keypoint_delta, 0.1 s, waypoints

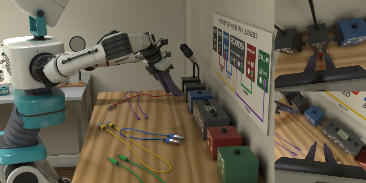R 124 446 1553, 39 88 27, 57 0 -82, 30. L 189 553 1893, 59 81 1, 1 0 -100, 30. Base. Camera 598, -1 27 96, 100 4 0

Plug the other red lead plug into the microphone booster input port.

R500500500 L497495500498502500498502500
